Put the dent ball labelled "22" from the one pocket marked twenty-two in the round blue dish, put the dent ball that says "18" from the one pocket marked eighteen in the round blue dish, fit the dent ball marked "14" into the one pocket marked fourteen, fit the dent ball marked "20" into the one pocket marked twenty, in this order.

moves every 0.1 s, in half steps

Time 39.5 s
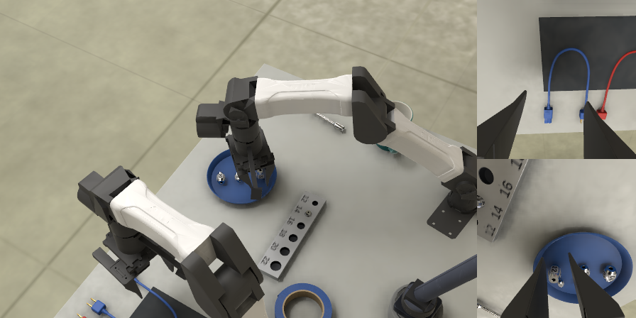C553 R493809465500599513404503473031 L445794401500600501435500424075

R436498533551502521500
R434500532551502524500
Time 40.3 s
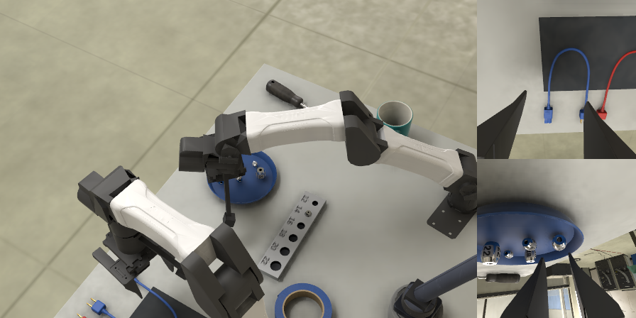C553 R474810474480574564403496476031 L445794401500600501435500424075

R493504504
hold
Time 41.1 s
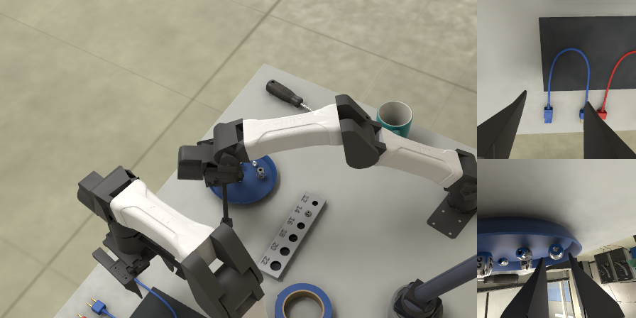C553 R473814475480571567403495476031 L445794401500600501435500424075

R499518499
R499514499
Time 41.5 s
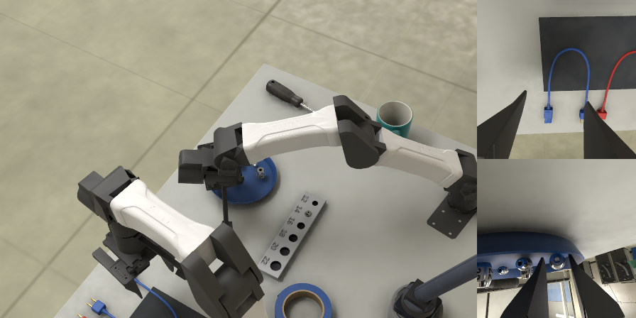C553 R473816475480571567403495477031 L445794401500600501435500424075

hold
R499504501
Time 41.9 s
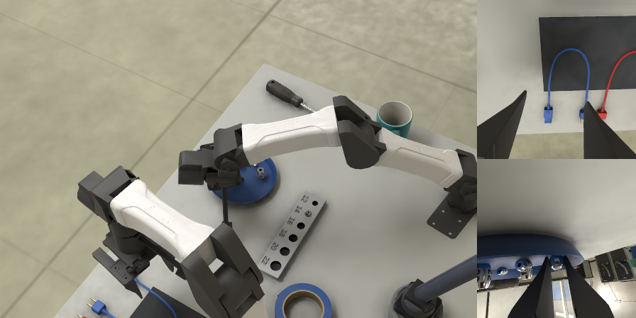C553 R473816475480570568403495477019 L445794401500600501435500424075

R499502499499500501496
hold
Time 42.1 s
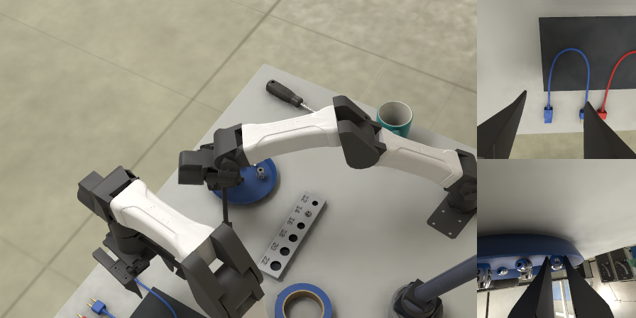C553 R473816475480570568403495477019 L445794401500600501435500424075

hold
hold
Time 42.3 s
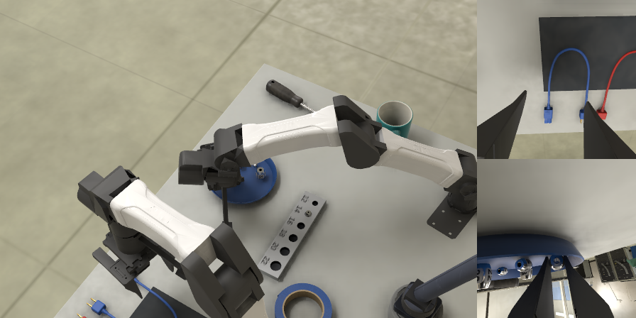C553 R473816475480570568403495477019 L445794401500600501435500424075

hold
R499492499
R500480497497500500500
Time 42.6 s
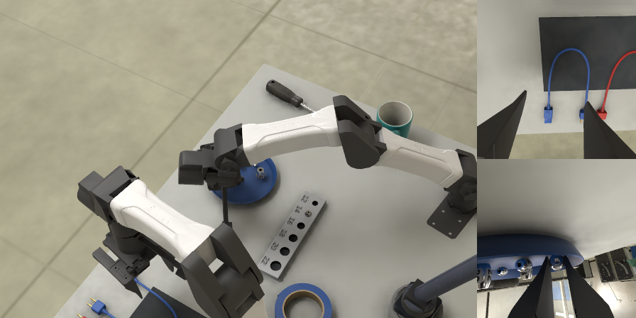C553 R473816475480570568403495477019 L445794401500600501435500424075

R503470492489498499500
R508470485478496496500
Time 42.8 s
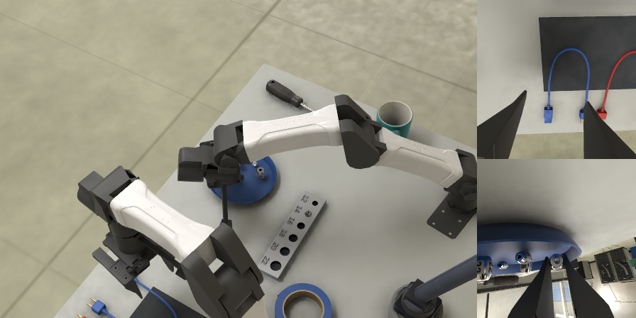C553 R473813475480572566403494477019 L445794401500600501435500424075

R519470467465492494500
R531468451455490492500
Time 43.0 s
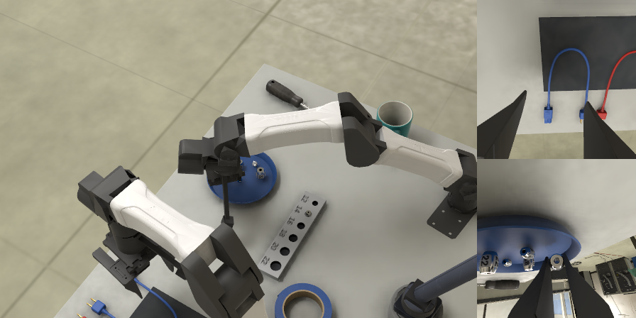C553 R474811472480579558403493475019 L445794401500600501435500424075

R543472440448490487500
R551480434447490483500
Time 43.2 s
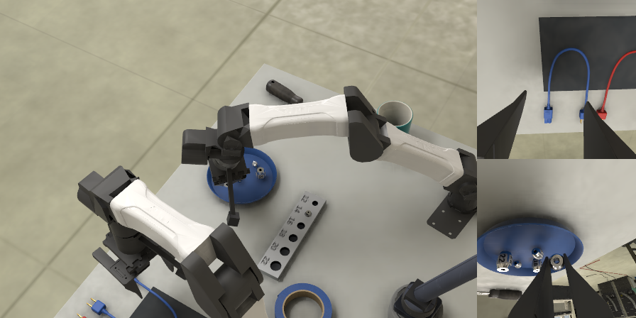C553 R478809467481588544404492473019 L445794401500600501435500424075

R554484431447492480500
R554486428449492479500
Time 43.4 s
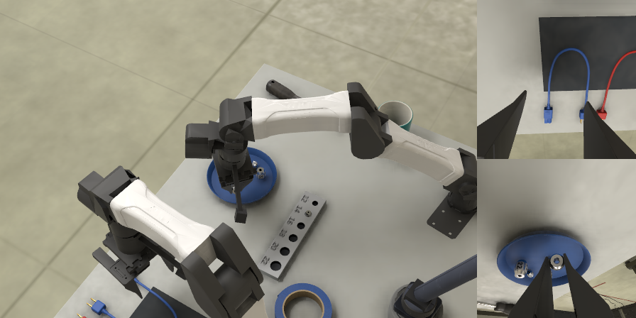C553 R481808462484594532404493472019 L445794401500600501435500424075

R552490429449494479500
R554492428449496479500
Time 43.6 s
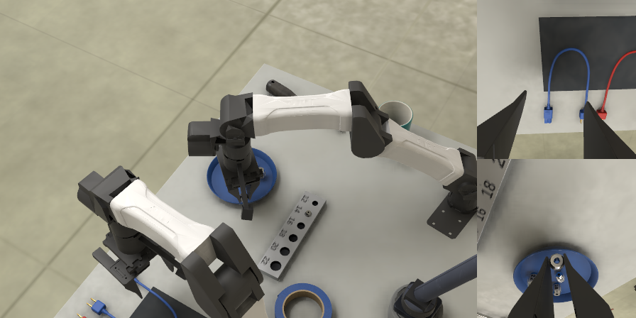C553 R487807454492599511405496470019 L445794401500600501435500424075

R555494427446496481500
R558496427446498484500
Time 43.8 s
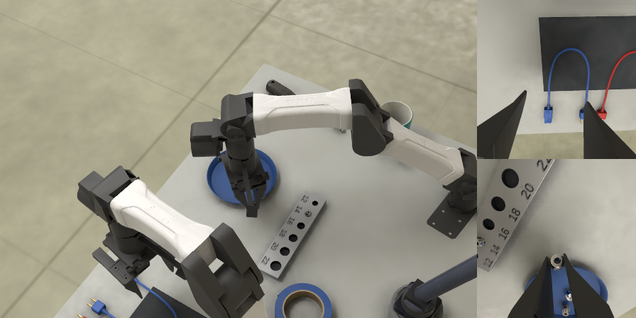C553 R492807447499600494405497470019 L445794401500600501435500424075

R557498425444500485500
R555498427444502488500
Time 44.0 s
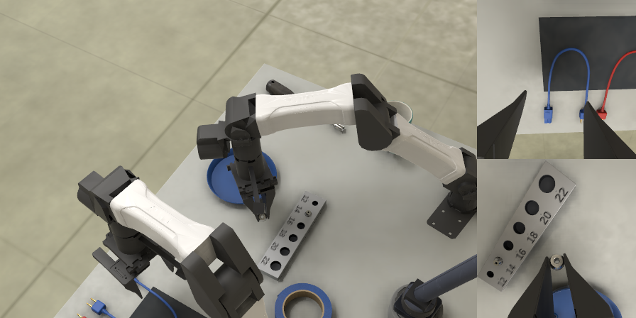C553 R498807440504597476404497471019 L445794401500600501435500424075

R552500429444502491500
R549500435444504491500
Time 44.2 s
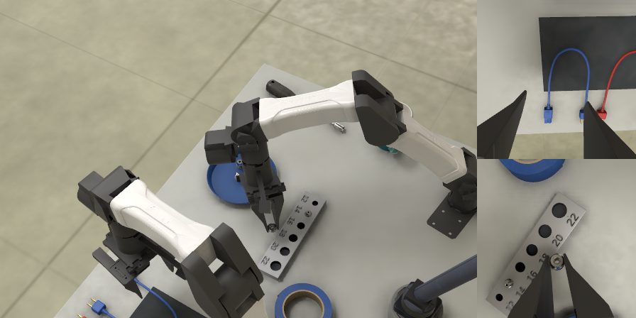C553 R503807433507591460404496473019 L445794401500600501435500424075

R540502449451504493500
R529502463461504495500
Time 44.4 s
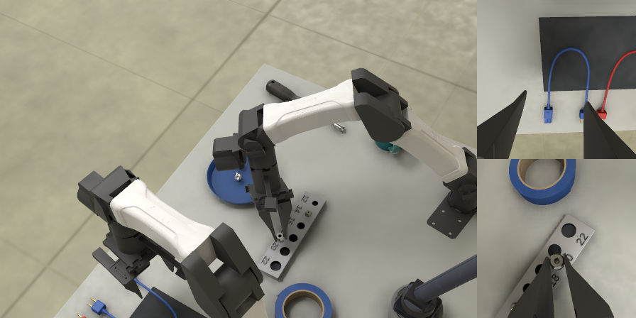C553 R507808428509583445403494475019 L445794401500600501435500424075

R515502478473504497500
R506500489480502499500
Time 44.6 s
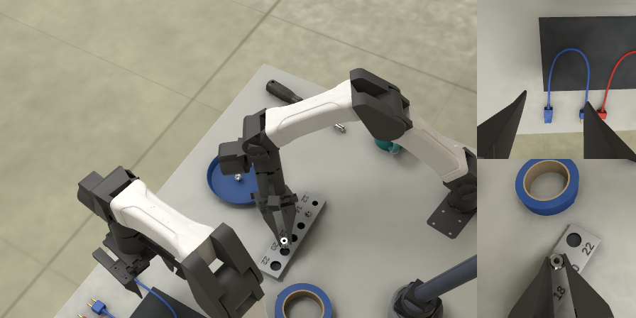C553 R508808426510579439403494476019 L445794401500600501435500424075

R503498495487502501500
hold
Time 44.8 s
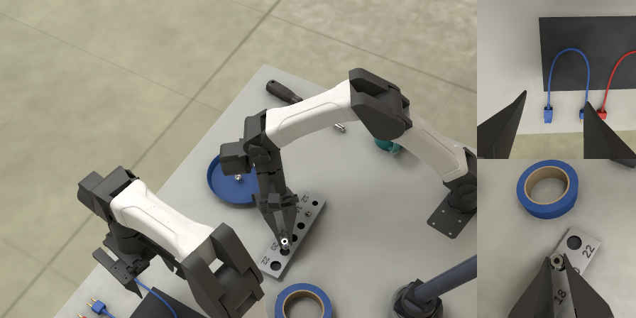C553 R509808425509575435403493478019 L445794401500600501435500424075

R500498497497500500500
R499496499
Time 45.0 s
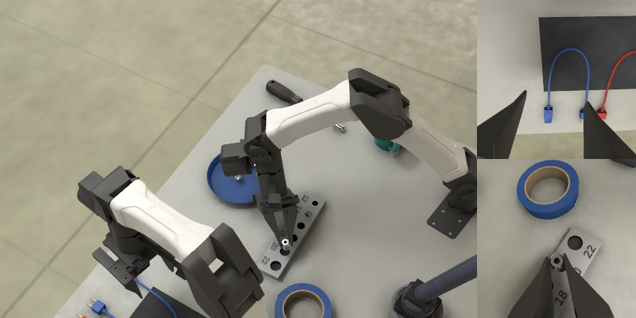C553 R509809425509575434403493478019 L445794401500600501435500424075

hold
hold
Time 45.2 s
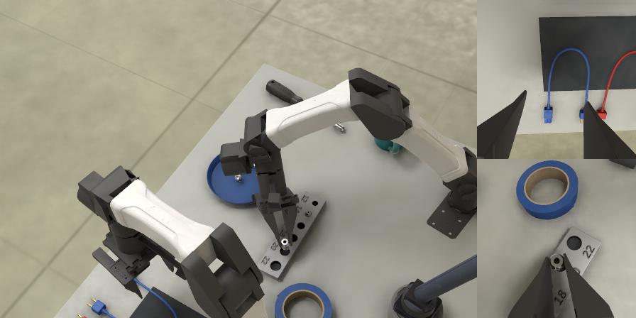C553 R509808425509575434403493478019 L445794401500600501435500424075

R499508499
R497518500
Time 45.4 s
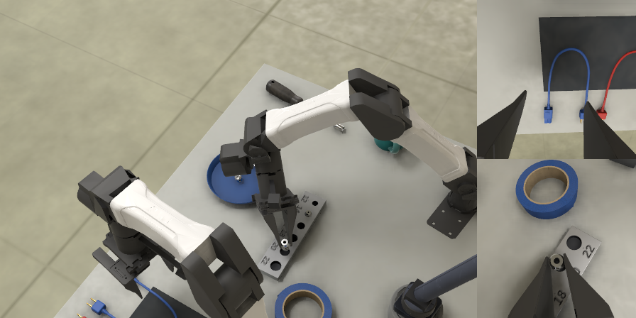C553 R509809425509575434403493478019 L445794401500600501435500424075

R497524500
R497526500
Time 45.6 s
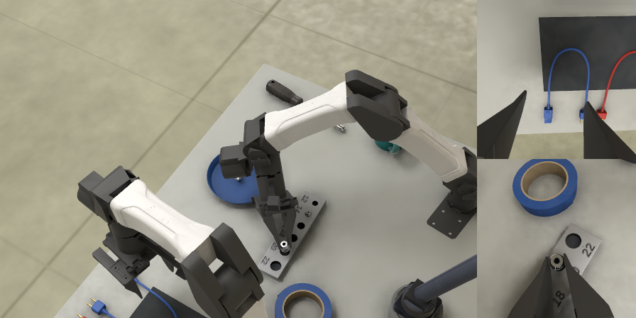C553 R508812426509575434403493478019 L445794401500600501435500424075

R497522500
R499516499
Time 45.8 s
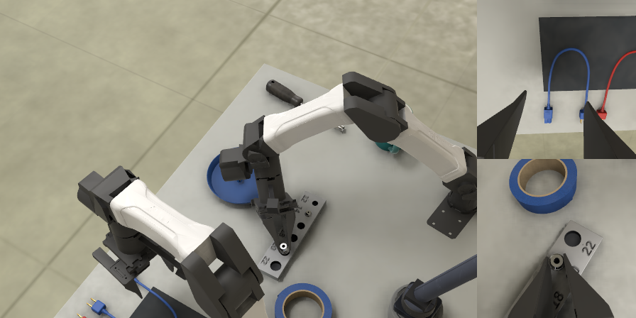C553 R508814426509575434403493478019 L445794401500600501435500424075

R499510499
R500506500
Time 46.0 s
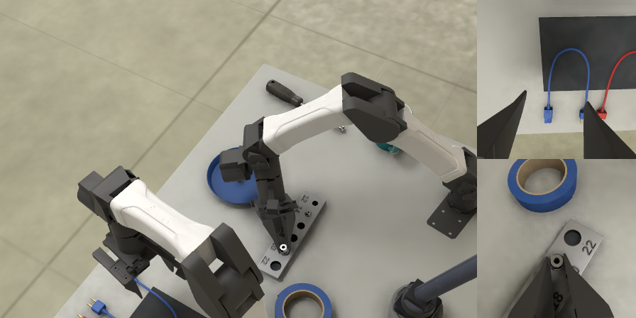C553 R508815426509575434403493478019 L445794401500600501435500424075

R500504500
hold
R500504500499500501500
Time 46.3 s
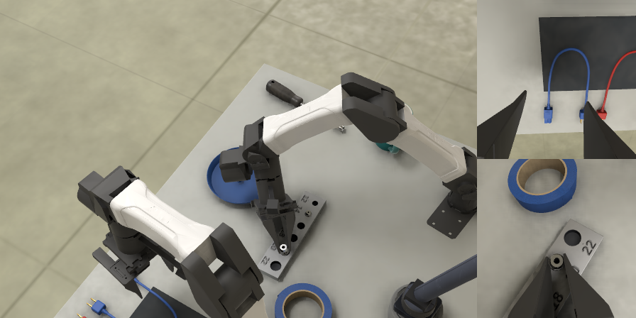C553 R508815426509574434403493478019 L445794401500600501435500424075

hold
R500504500
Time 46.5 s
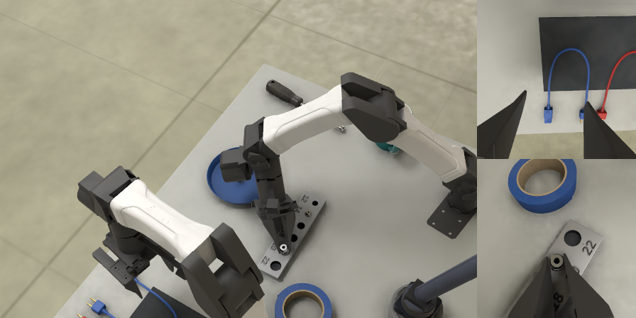C553 R508815425509574433403493479019 L445794401500600501435500424075

R500504500501500501510
R499504501501500501506
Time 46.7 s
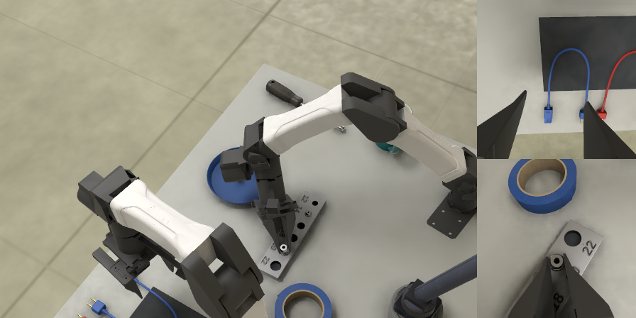C553 R508815425509574433403493478019 L445794401500600501435500424075

hold
hold
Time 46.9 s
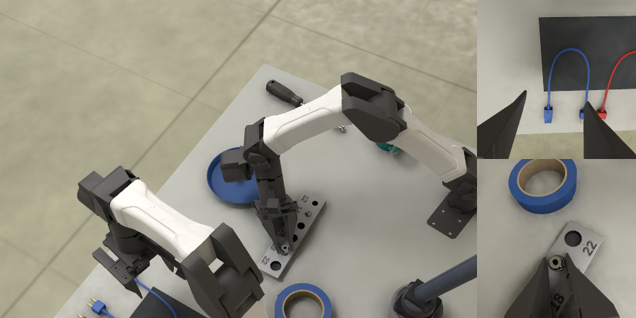C553 R508815425509573433403493479025 L445794401500600501435500424075

R497502503
R497488503
R500472503501500501540
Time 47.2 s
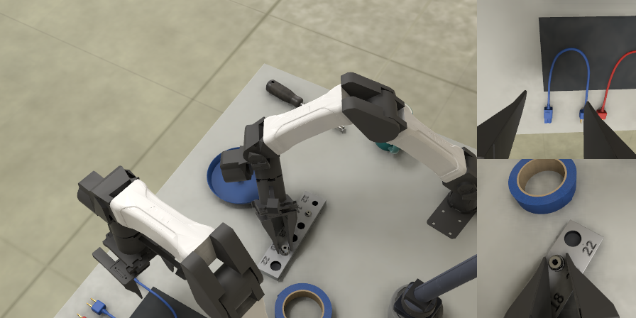C553 R508814425509573433403492479025 L445794401500600501435500424075

R500452503503500500540
R501436504503498500540
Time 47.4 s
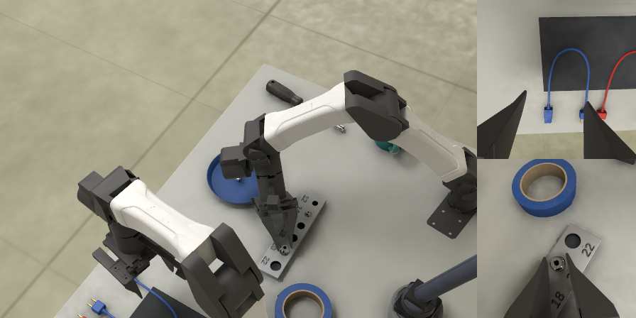C553 R508811425509573433403492479025 L445794401500600501435500424075

R498416513501500501540
R499406517501500501540
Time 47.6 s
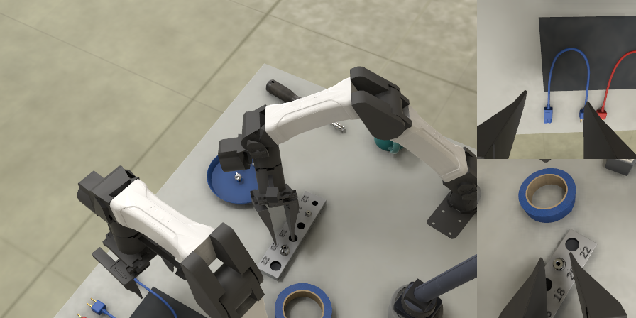C553 R508803426509574433403492478044 L445794401500600501435500424075

R497420527500500503531
R497446530501500504500
